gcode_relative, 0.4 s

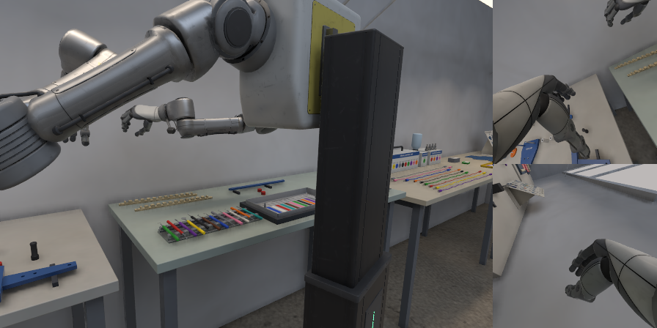R 742 49 1167, 77 2 -64, 41 76 51, 28, tips 15 29 135, 25 73 135, 6 73 135, -11 73 131. L 501 337 1174, 0 0 -100, -100 0 0, 104, tips 9 10 133, 25 -112 135, 6 -113 135, -11 -113 131. Base. Camera -341 658 1261, 63 -75 -18, -77 -64 2

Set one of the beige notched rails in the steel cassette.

T1 G91 G1 X-22.2 Y-85.5 Z-111.9 A10.0 B31.5 C-31.2 S28.2
